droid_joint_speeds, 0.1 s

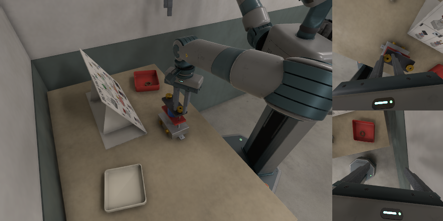R joints -18 131 26 87 128 -94 14, 522 -501 346, 0 0 -100, 0 -100 0, 128. L joints 121 28 -113 107 114 -76 125, 557 109 160, 0 0 -100, 81 -58 0, 28. Torso joints 629. Base. Camera 705 638 694, -12 -70 -71, -99 15 2

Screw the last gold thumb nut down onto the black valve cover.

[0.00, -0.01, -0.01, 0.01, -0.01, 0.01, 0.00, 0.00, -0.21, 0.06, 0.28, 0.01, -0.15, -0.21, -2.07, 0.84, 0.006, 0.000, 0.000, 0.00]
